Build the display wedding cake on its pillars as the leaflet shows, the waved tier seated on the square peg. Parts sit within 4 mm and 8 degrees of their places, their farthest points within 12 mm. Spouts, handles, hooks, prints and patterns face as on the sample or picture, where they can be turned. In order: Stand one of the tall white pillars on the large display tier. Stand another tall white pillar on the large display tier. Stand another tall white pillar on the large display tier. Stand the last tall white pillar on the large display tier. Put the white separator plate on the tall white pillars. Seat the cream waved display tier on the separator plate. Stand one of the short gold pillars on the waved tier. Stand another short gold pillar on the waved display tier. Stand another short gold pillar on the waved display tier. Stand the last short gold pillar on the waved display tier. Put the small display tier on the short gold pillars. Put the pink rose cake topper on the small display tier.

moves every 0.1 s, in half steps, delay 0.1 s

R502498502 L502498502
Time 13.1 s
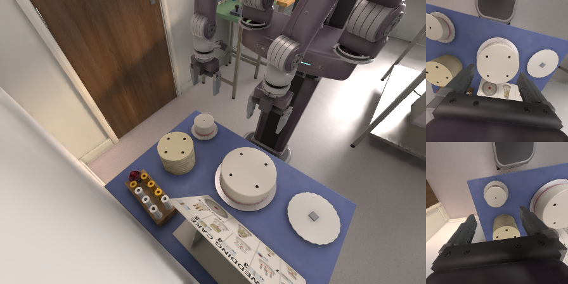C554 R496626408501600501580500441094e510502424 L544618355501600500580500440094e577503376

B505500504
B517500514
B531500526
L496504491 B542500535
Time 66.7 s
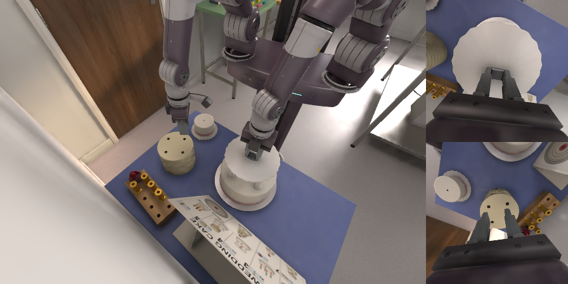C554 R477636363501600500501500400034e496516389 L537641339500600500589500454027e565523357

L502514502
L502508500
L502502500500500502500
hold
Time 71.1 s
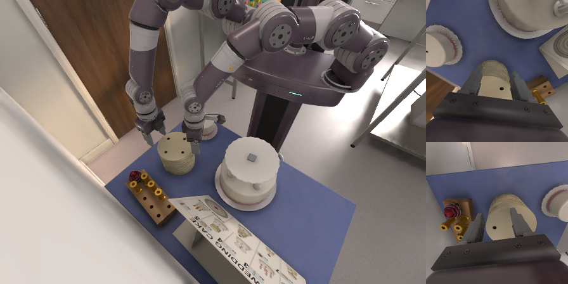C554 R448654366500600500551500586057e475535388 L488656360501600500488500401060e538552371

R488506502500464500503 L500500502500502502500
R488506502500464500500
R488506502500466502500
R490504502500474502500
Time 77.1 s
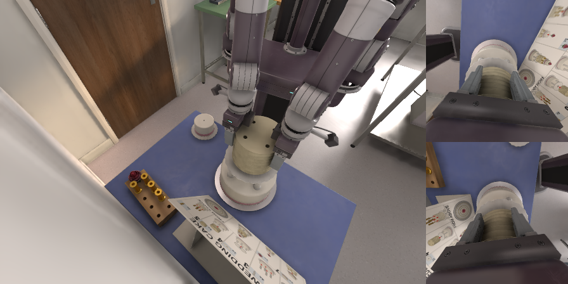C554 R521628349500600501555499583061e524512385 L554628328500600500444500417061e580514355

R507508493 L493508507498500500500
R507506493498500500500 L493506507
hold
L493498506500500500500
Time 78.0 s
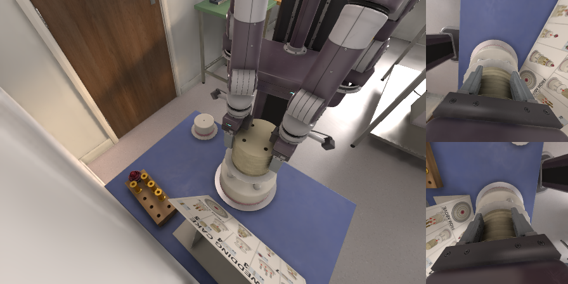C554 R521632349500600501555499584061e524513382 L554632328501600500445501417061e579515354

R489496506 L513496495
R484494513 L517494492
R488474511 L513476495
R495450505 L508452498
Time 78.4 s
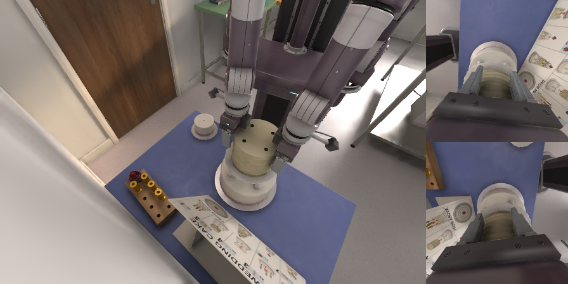C554 R519632350500600500555500583060e522513383 L556631326500600500445500417060e580515354

R498422500 L519430494
R491408496498504500500 L540424484
R468440484496516499500 L563462471
R444486467493526495495 L583506458
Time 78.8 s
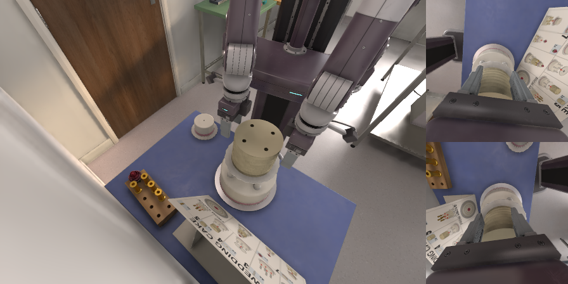C554 R517617350500600499556501583060e523505394 L560618324500600500445500417060e588508359

R427528454491532494500 L590534451
R421552451489534494491 L590546453
R421562453489536496500 L589548455
R422564457489536496496 L584544460
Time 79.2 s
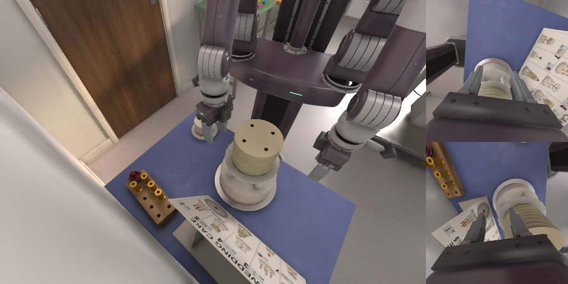C554 R505618342503600494571502571051e514509389 L576622316499600501445500417060e595510351

R422564459487536497500 L566534472
R422564457487536497496 L543522483
R420564457487536497500 L523512493
R420564457487534497496
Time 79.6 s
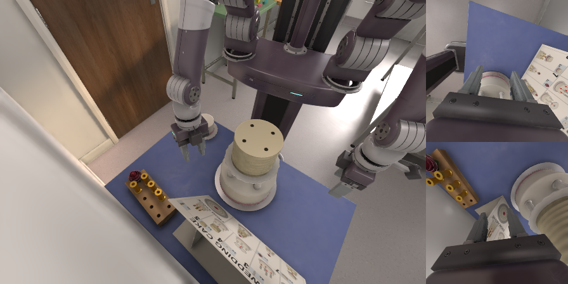C554 R486634331504599484589504546043e502522379 L592631307499600501445500417060e601515343

R419566455487536495500 L502498502498500498500
R419564455487536495497
R422562459489534496500
R428558460489532496500
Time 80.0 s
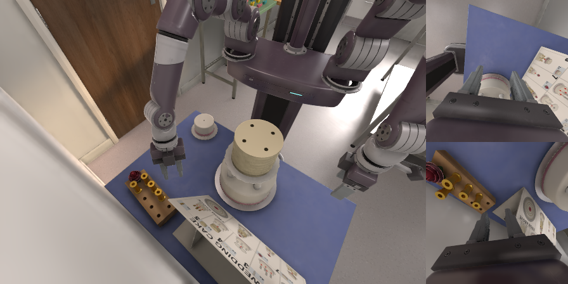C554 R471647322504597476597502524036e490538373 L593632307500600500445500417060e602515343

R444546467489526498500 L500500502
R463530479492518500500
R482514491
R494504499498504500497
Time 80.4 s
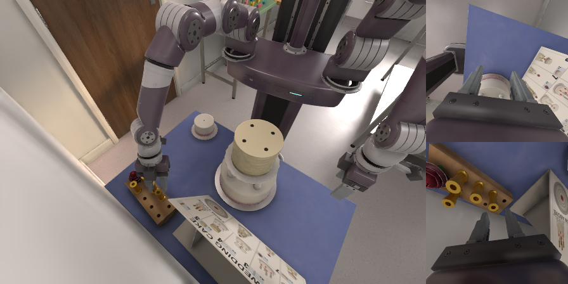C554 R456659314501595469600500502036e483552371 L593632307500600500445500417060e601515343

R500498500498502500497
hold
hold
hold
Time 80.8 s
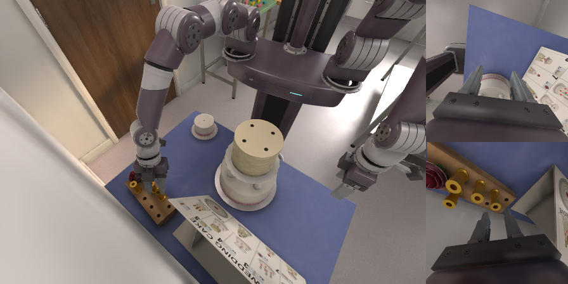C554 R456660313500595468600500500033e483553371 L593632307500600500445500417060e601515343

hold
hold
R499498504
L500498502
R500498502
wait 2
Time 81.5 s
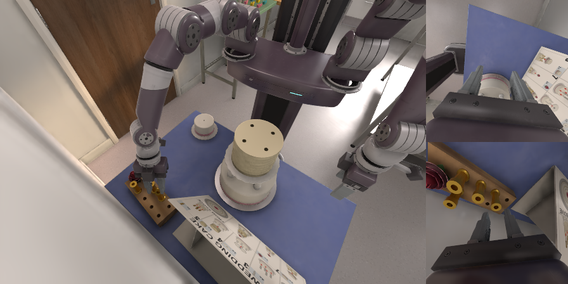C554 R455660314500595467600500500033e483553371 L593632307500600500445500417060e601515343

R500510502500498500500
R501524504
R501534504
R500534502500500500500
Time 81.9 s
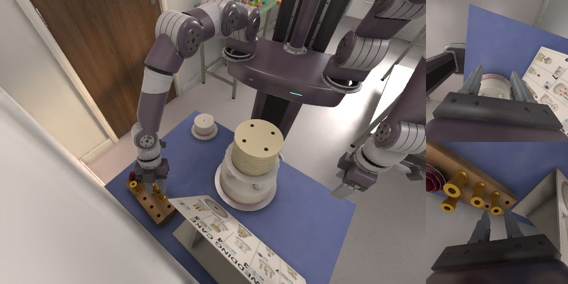C554 R455663314500595468600500501033e482556370 L593632307500600500445500417060e601515343

R503530504
R500522502
hold
R500500502
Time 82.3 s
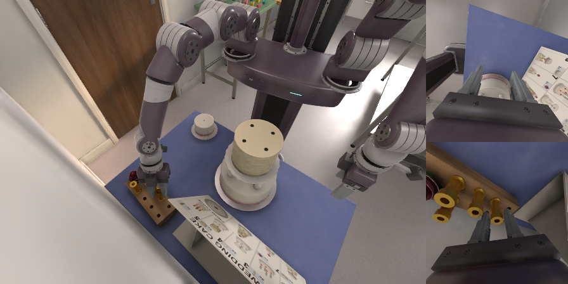C554 R455670314501595468600500501033e482562370 L593632307500600500445500417060e601515343

hold
R502498502500500500486
hold
hold
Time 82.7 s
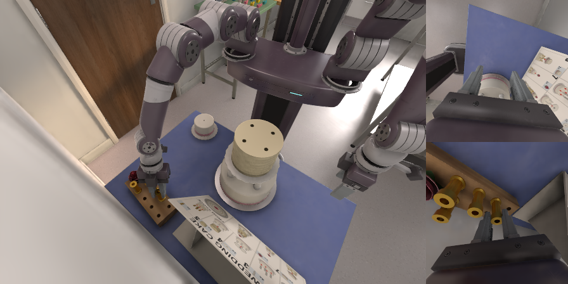C554 R456670314500595468600500501024e482562369 L593632307500600500445500417060e601515343

hold
R500498502500500500494
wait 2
R500476502
R500450502
R503422504 L501498504
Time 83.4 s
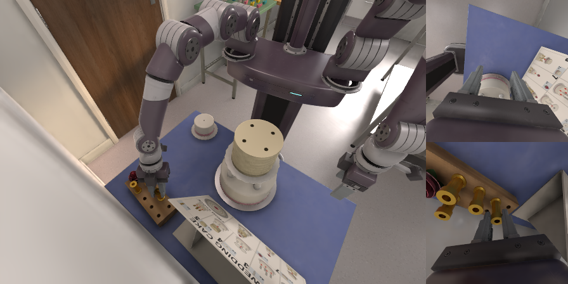C554 R455668314500595468600500501024e482560370 L593632307500600500445500417060e601515343

R509402504
R526398509
R548406517
R566414521
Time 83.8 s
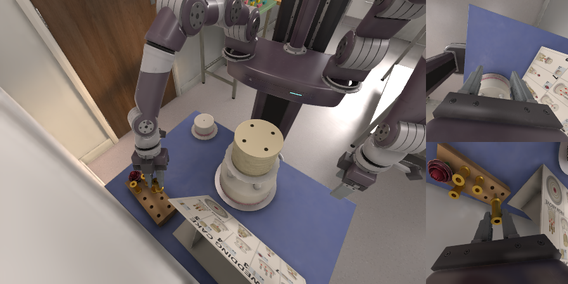C554 R459647315500595468600500501024e485544373 L593632307500600500445500417060e601515343

R574418522
R576422523
R577422525
R576422523
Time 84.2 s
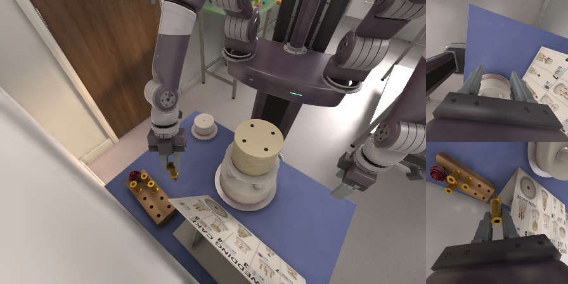C554 R475629319500595468600501501024e496525379 L593632307500600500445500417060e601515343

R576422523
R579422525
R579420525
R576420523
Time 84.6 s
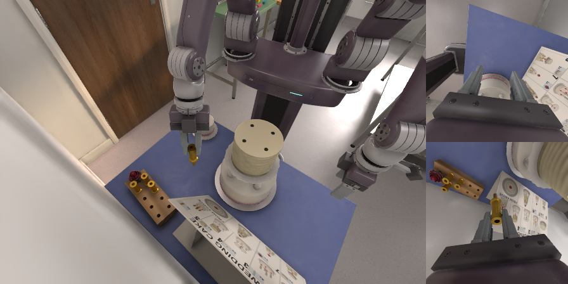C554 R491612324500595468600501501024e509511389 L593632307500600500445500417060e601515343

R576422523
R576424523500500498500
R578426523
R585440526
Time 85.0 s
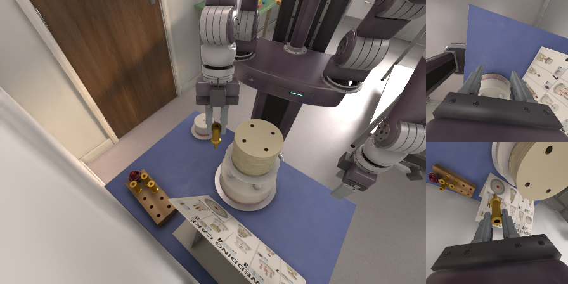C554 R505598328499595468600501501024e520501401 L593632307500600500445500417060e601515343

R594456530
R603472532
R607482533502498498500
R605486534
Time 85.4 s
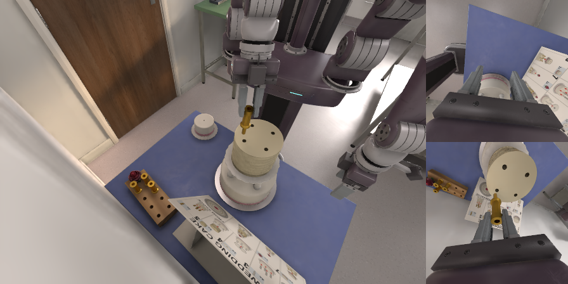C554 R528587335499595468600502500024e527497412 L593632307500600500445500417060e601515343

R598488531
R577490525
R550492516
R526496509
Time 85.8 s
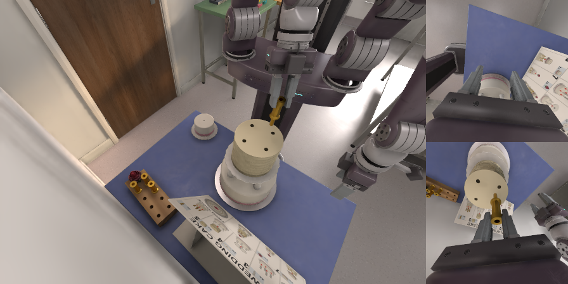C554 R545585340499595468600502501024e531496417 L593632307500600500445500417060e601515343

hold
R500498502500500498500
hold
hold
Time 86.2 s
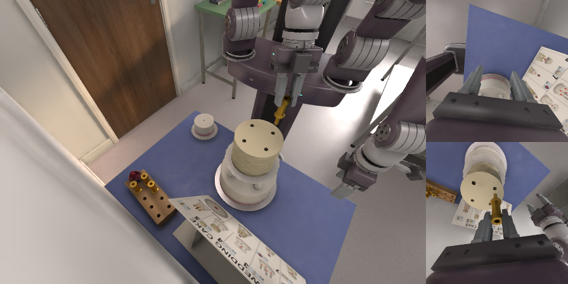C554 R548585341500595468600500501024e532496418 L593632307500600500445500417060e601515343

R500518502
R500538500
R500540500
R500534502
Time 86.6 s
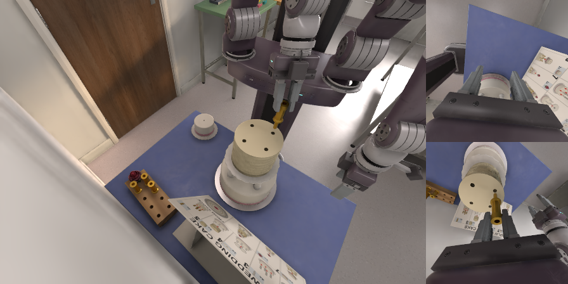C554 R548589340500595468600500501024e533497415 L593632307500600500445500417060e601515343

R499532504
R499532504
R501534504
R501536506
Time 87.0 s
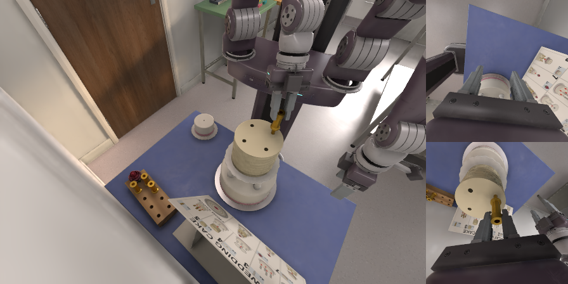C554 R548597340500595468600500501024e534498411 L593632307500600500445500417060e601515343

R499528504
R499518504
hold
hold
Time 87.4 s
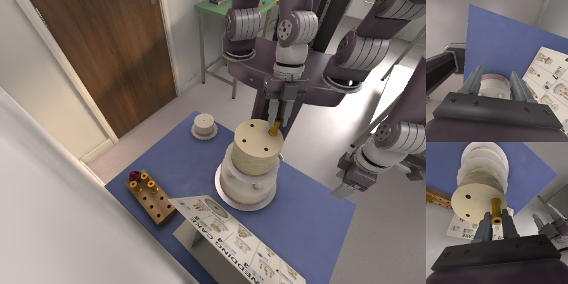C554 R548604341500595468600500501024e535500407 L593632307500600500445500417060e601515343

hold
hold
R499500504
hold
R499500506
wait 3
R499500504500500500510
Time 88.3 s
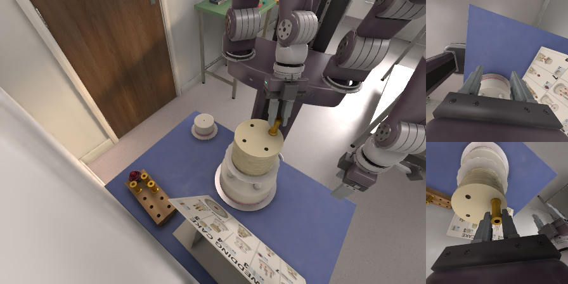C554 R548604341500595468600500501024e535500407 L593632307500600500445500417060e601515343

hold
R498498502
hold
R500488502
R500468502
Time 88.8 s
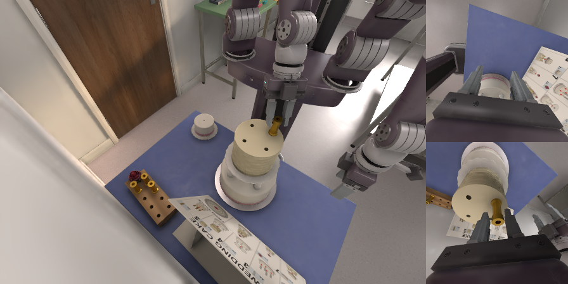C554 R548604341500595468600500501034e535500407 L593632307500600500445500417060e601515343

R486452501
R460448496
R437472490
R420512486
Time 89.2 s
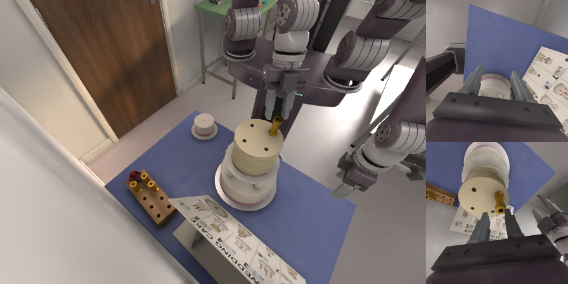C554 R544595340500595468600500501034e532497413 L593632307500600500445500417060e601515343

R411540484
R407548482
R407548484
R407550486
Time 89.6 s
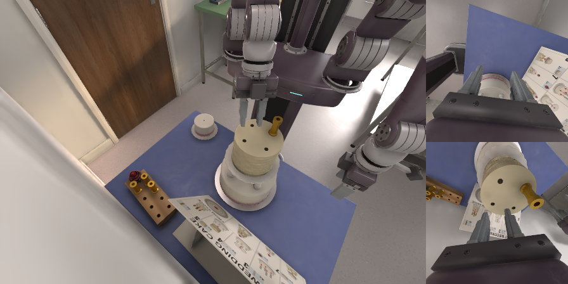C554 R529600337501595468600499502034e527499407 L593632307500600500445500417060e601515343

R408554488499502504500e458522443 Le500500502
R410556488
R414560487
R416564487
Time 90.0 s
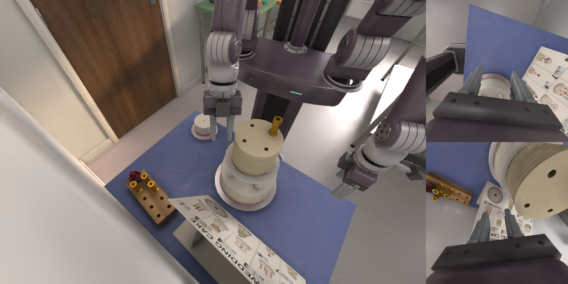C554 R507613333501595468600499501034e518505395 L593632307500600500445500417060e601515343

R416564489
R416564489
R418564488 L500498502
R418564488
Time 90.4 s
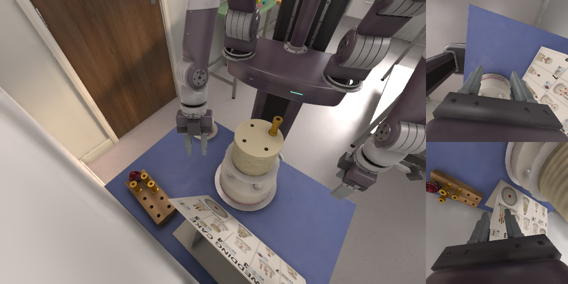C554 R489626329501595468600499501034e506516386 L593632307500600500445500417060e601515343

R420564488
R420564488
R420564488
R418564488
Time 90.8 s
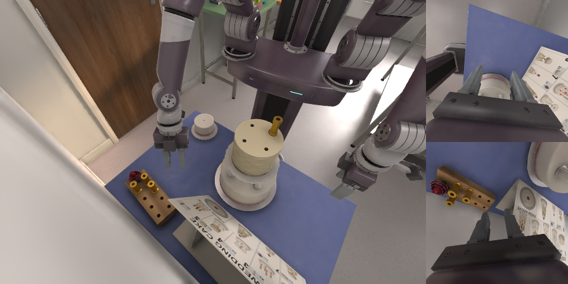C554 R474639327501595468600499501034e493530380 L593632307500600500445500417060e601515343

R420564488
R424560487
R434550489
R454536493
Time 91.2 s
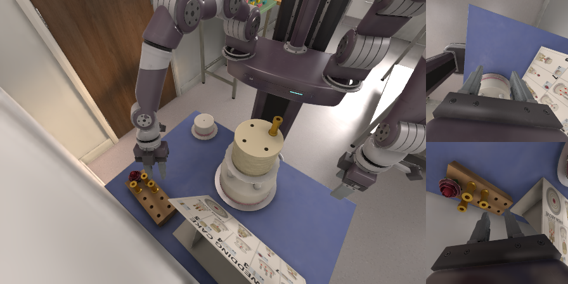C554 R454654323501595468600499501034e482546377 L593632307500600500445500417060e601515343

R475522497
hold
hold
hold
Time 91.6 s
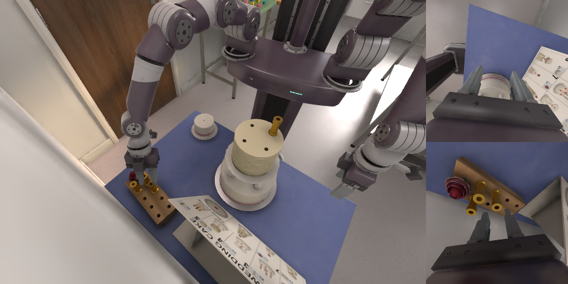C554 R447660322501595467600500501034e478553376 L593632307500600500445500417060e601515343

R500500502
R500502502
R502510500
R504522499
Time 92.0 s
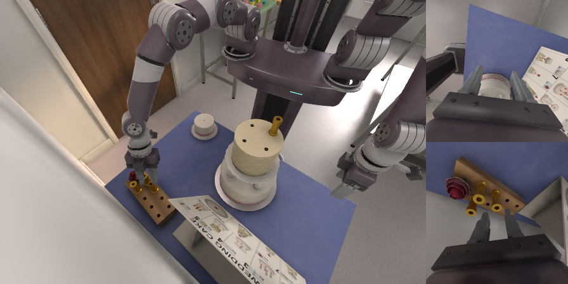C554 R447660322500595467600500501034e478554376 L593632307500600500445500417060e601515343

R502530500
R500536502
R500530502
R502522502
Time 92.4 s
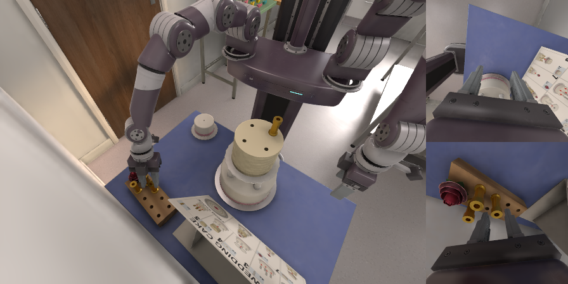C554 R447667321501595468600500501034e477559375 L593632307500600500445500417060e601515343

R502510502
R500502502
hold
R500498502500502500485
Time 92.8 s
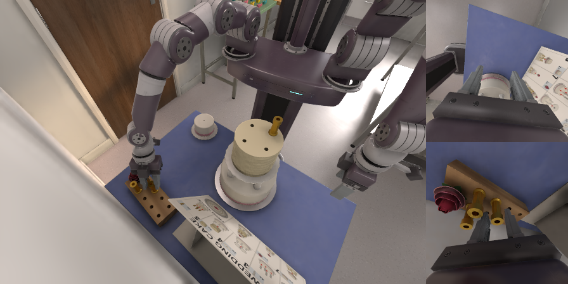C554 R448670322500595467600500501034e477562375 L593632307500600500445500417060e601515343

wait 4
R502498502500500500495
hold
hold
hold
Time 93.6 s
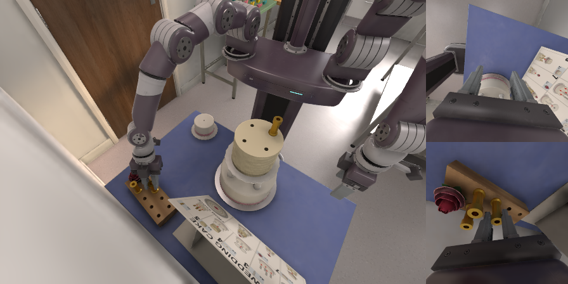C554 R448670322500595468600500500024e477562375 L593632307500600500445500417060e601515343

hold
hold
R502498500
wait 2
R502476502
R502450502
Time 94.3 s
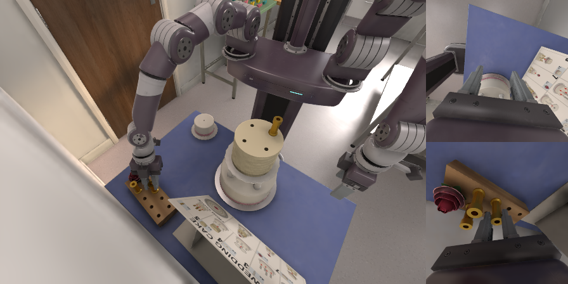C554 R448670321500595468600500500024e477562375 L593632307500600500445500417060e601515343

R502424502
R507408503500498500500
R527404503
R550412504
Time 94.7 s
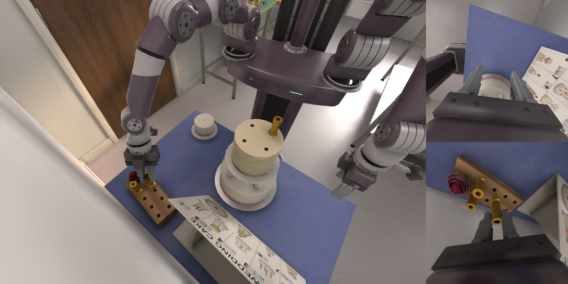C554 R449653321500594467600501501024e479550377 L593632307500600500445500417060e601515343

R568420504
R578426504
R583430506
R583432506
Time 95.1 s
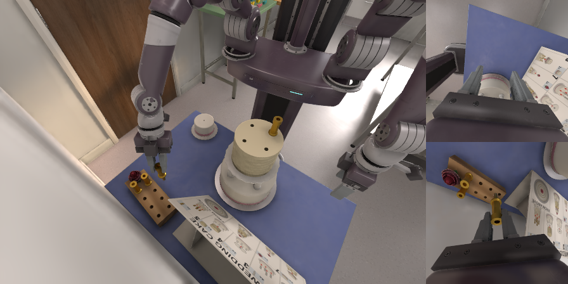C554 R461638322499594467600501501024e489532380 L593632307500600500445500417060e601515343

R583432506
R583432506
R583430506500500498500
R583430506
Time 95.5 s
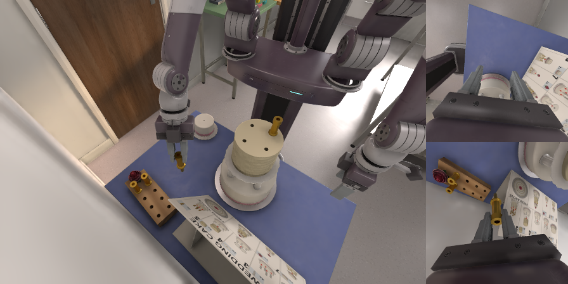C554 R481621323499594467600501500024e502518385 L593632307500600500445500417060e601515343

R583430506
R583430506
R583430506
R581430506
